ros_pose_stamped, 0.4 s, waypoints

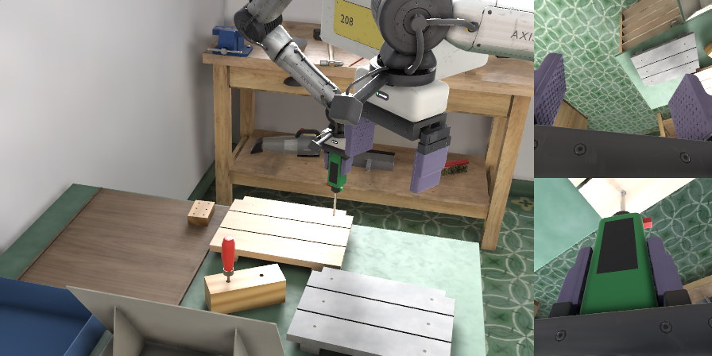R -148 -302 212, 0 0 -100, 26 -97 0, 42. L 461 410 732, 0 0 -100, 0 -100 0, 94. Base. Camera 979 856 1088, -52 -69 -50, -80 60 2
right_pose: {position: {x: -0.1476, y: -0.3018, z: 0.2115}, orientation: {x: 0.991, y: 0.132, z: 0.000, w: 0.001}}
right_gripper: {position: 0.0418}
left_pose: {position: {x: 0.4610, y: 0.4100, z: 0.7325}, orientation: {x: -1.000, y: 0.000, z: 0.000, w: 0.000}}
left_gripper: {position: 0.0940}
base: {forward: 0.0000, left: 0.0000, turn_left: 0.000}

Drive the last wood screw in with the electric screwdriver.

right_pose: {position: {x: -0.1205, y: -0.2928, z: 0.2626}, orientation: {x: 0.992, y: 0.128, z: 0.000, w: 0.001}}
right_gripper: {position: 0.0319}
left_pose: {position: {x: 0.4612, y: 0.4097, z: 0.7328}, orientation: {x: -1.000, y: 0.000, z: 0.000, w: 0.000}}
base: {forward: -0.0001, left: 0.0001, turn_left: 0.000}
